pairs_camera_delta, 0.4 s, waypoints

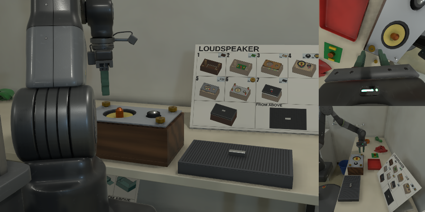R -160 -49 1046, 2 97 26, 19 25 -95, 38. Base. Camera 381, -1 -97 -26

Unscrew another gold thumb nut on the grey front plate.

position x=+0 y=+34 z=+8 | base forward=+0 left=+0 turn_left=+0.0
